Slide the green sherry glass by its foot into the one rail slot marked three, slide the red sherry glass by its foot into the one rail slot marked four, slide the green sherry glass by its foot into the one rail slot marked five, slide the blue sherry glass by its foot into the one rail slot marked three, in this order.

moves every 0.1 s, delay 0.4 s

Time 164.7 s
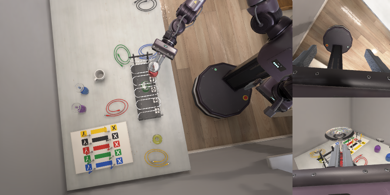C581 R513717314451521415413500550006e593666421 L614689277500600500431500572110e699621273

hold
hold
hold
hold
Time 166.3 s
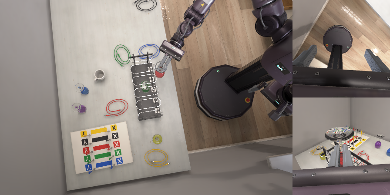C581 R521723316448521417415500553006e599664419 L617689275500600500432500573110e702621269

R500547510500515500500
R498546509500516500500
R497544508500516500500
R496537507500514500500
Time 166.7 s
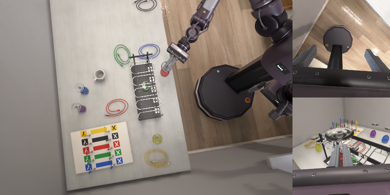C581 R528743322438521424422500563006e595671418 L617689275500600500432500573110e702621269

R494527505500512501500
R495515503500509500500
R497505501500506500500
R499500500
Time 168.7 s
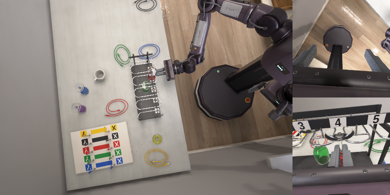C581 R509772325403521484484500599006e583722404 L616689275500600500432500573110e702621269

hold
R500499500
hold
hold
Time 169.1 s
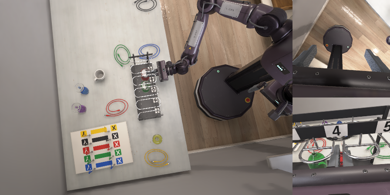C581 R500773324403521484484500599006e582722403 L616689275500600500432500573110e702621269

R502500500
hold
R502499500500500500523
hold
hold
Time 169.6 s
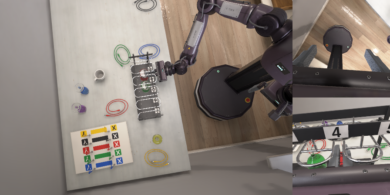C581 R499773324404521484484500599006e582722403 L617689275500600500432500573110e702621269

hold
hold
hold
hold
hold
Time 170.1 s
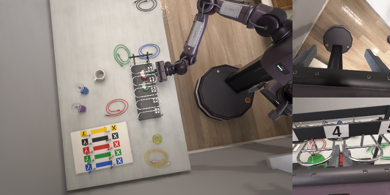C581 R499773324404521484484500599008e582722403 L616689275500600500432500573110e702621269

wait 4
R501499499
hold
hold
hold
R506498501
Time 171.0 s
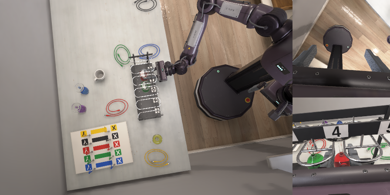C581 R499773324404521484484500599029e582722403 L616689275500600500432500573110e702621269

R512498502
R520498503
R528497504
R534498505500497500500
R535498504500493501500
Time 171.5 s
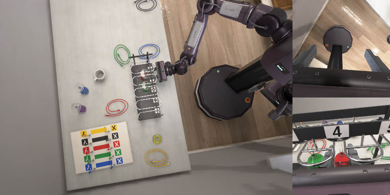C581 R500773324404521484484500599029e582722403 L616689275500600500432500573110e702621269

R528499503500489501500
R520499502500485500500
R516499501500483500500
R517500499500484500500
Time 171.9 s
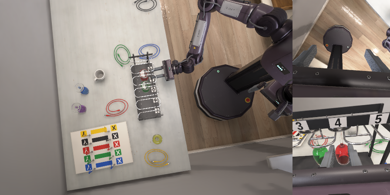C581 R511773325404521482481500598029e583721405 L616689275500600500432500573110e702621269

R517500487500493500500
R516500474500503500500
R510499468500508500500
R503499470500509500500
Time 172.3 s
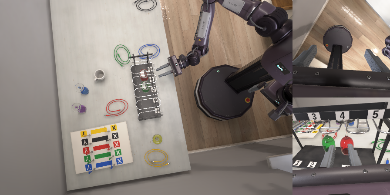C581 R520772327410521462461500592029e585710412 L616689275500600500432500573110e702621269

R500499478500507500500
R500499487e497515485
R501499495500501501500
R502499499
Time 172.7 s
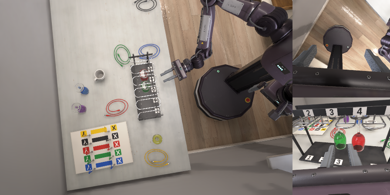C581 R526773318410521462461500592029e585718408 L617689275500600500432500573110e702621269

hold
hold
R499499499500503500500
R496499499500506500500
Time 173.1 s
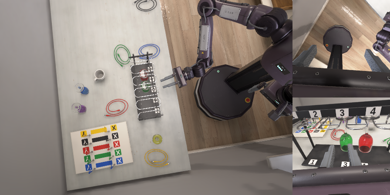C581 R526773311408521467467500594029e584727402 L616689275500600500432500573110e702621269

R492498499500509500500
R487498499500512500500
R480498497500510500500
R474498495500505500500
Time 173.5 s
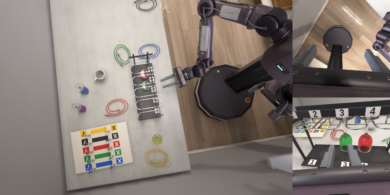C581 R526773311407521469468500595029e584728401 L617689275500600500432500573110e702621269

R471498495
R471498496
R474499497
R480500497
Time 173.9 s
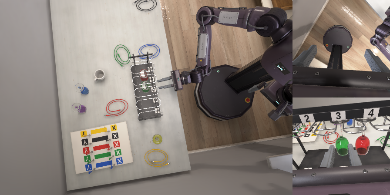C581 R519773310404521483483500598029e584735393 L616689275500600500432500573110e702621269

R487500497
R493500498
hold
hold
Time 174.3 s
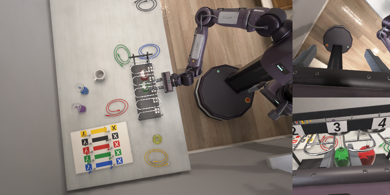C581 R506773308403521485484500599029e582734392 L616689275500600500432500573110e702621269

hold
R501499500500500500471
hold
hold
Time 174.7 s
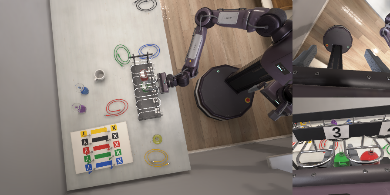C581 R501773307404521484484500599029e582734391 L616689275500600500432500573110e702621269

hold
hold
hold
hold
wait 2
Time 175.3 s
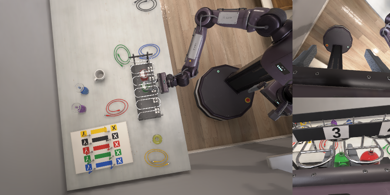C581 R501773307404521484484500599020e582734391 L616689275500600500432500573110e702621269

hold
R502498501
R502497501
R505497501
R511497502
R519497503
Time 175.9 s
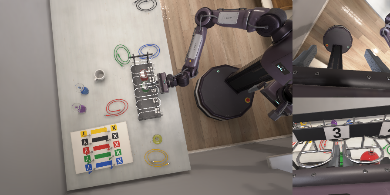C581 R501773307404521484484500599006e582734391 L616689275500600500432500573110e702621269

R526496503
R529497503
R529497504
R529498504500499501500
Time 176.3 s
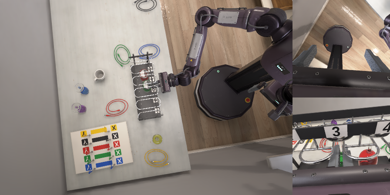C581 R503773308404521484484500599006e582734392 L616689275500600500432500573110e702621269

R528499504500497501500
R523499503500492501500
R519499503500488500500
R516499515500492500500
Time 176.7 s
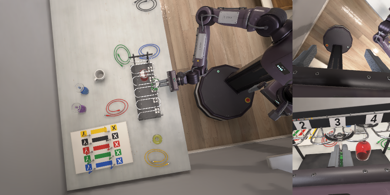C581 R516771310404521484483500599006e583734393 L617689275500600500432500573110e702621269

R513499528500498500500
R506499537500503500500
R500499542500505501500
R495499543500506501500
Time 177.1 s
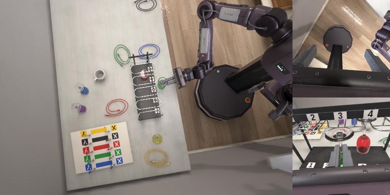C581 R525772311406521473473500596006e584730400 L616689275500600500432500573110e702621269

R492499541500506500500
R490499536500505500500
R490499529500504500500
R492499518500503500500
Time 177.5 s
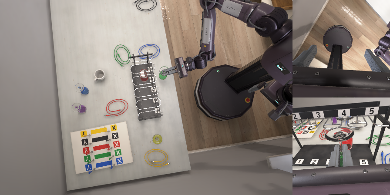C581 R527772329405521476475500597006e585720408 L616689275500600500432500573110e702621269

R494498509500503500500
R497499503
hold
hold
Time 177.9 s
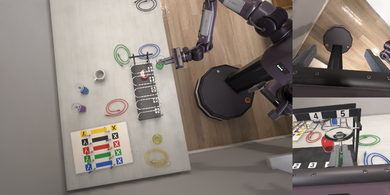C581 R522772344404521482482500598006e586710413 L616689275500600500432500573110e702621269

hold
R498498499
R493498498
R485498497
R480499496
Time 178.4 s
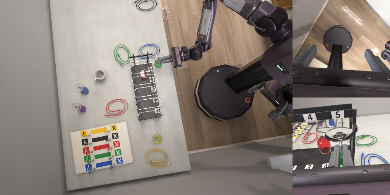C581 R520772345404521484484500599006e586709413 L616689275500600500432500573110e702621269

R477499496
R477498496
R478499496
R478500496
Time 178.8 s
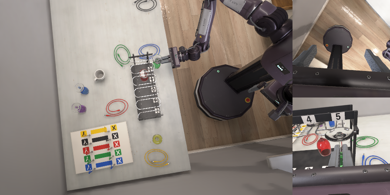C581 R516772344403521484484500599006e585709413 L617689275500600500432500573110e702621269

R480501497
R483500497
R489500497
R494500499
